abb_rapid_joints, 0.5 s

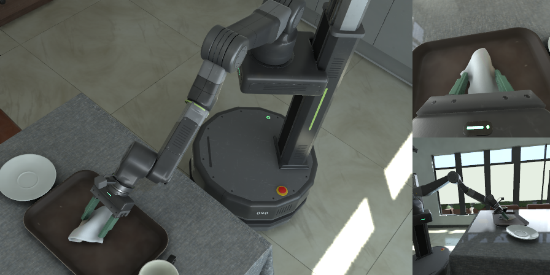R joints -55 80 41 -27 19 -145, 633 651 777, 50 45 -74, 66 -75 0, 61. Torso joints 436. Camera 534 1383 2075, -14 -62 -77, -99 7 12
MoveAbsJ [-54.7,79.5,41.1,-26.9,19.3,-144.6], vmax, fine, tool0;
g_MoveTo 61.5;
Set_torso [436.4];

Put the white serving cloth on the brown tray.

MoveAbsJ [-54.6,79.8,40.1,-25.8,20.0,-145.8], vmax, fine, tool0;
g_MoveTo 77.5;
